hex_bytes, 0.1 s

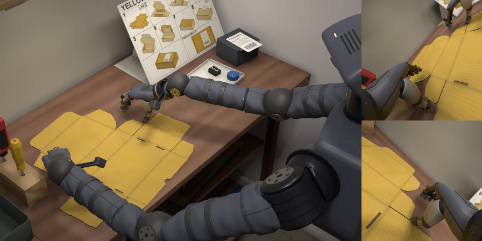R -141 1202 1462, -23 96 12, -86 -26 44, 60, tips 15 10 124, 21 84 126, 4 85 125, -12 85 122, -28 87 109. L -324 1200 1182, -8 96 25, 30 27 -92, 96, tips 15 11 124, 21 -105 125, 4 -104 126, -13 -105 122, -28 -103 103. Base. Camera 1227, 0 64 76, 100 -1 0

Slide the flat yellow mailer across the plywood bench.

7C17627D78008047F260780080080080080080080080080080080080080080080086A8078088017E0788000800800800800800800800800800800800800800800800800800800
